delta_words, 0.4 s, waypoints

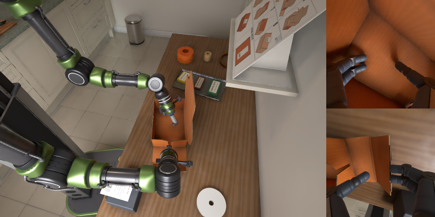R -4 755 265, 1 98 19, -2 19 -98, 38, tips 0 -31 130, 12 25 129, -12 25 129. L 4 800 535, 10 99 7, 49 1 -87, 60, tips 0 40 137, 12 -37 139, -12 -37 138. Base. Camera 812, -3 80 60, 100 4 0

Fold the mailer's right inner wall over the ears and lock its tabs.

R left 8 down 48 near 24 tipaway 0 open 4t500500500i500504502m500504502 L down 9 tipaway 0 open 5t500506501i500500500m500501503 B500500500
